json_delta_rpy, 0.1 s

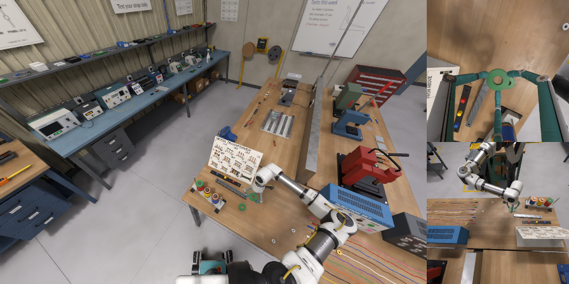R 463 -300 123, 0 0 -100, -76 64 0, 52, tips 0 -32 199, 28 16 199, -28 16 199. Base. Camera 56 -13 1136, 68 -1 -73, -2 -100 -1

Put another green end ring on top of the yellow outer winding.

{"arm": {"position": {"x": 4.4, "y": 22.8, "z": 4.2}, "grip": 0.21}}
